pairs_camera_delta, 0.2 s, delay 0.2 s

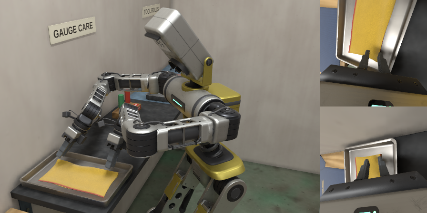R -391 187 1194, -57 82 6, 12 2 99, 25. L -186 218 1130, -33 94 6, 29 4 96, 24. Base. Camera 1553, 1 -92 -39

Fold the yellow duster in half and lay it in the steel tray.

R: position x=+35 y=-50 z=-37 rotation rx=+8.7 ry=+1.3 rz=-2.9 grip=+36 | L: position x=+35 y=-51 z=-37 rotation rx=+8.8 ry=+1.3 rz=-2.8 grip=+37 | base forward=+0 left=+0 turn_left=+0.0
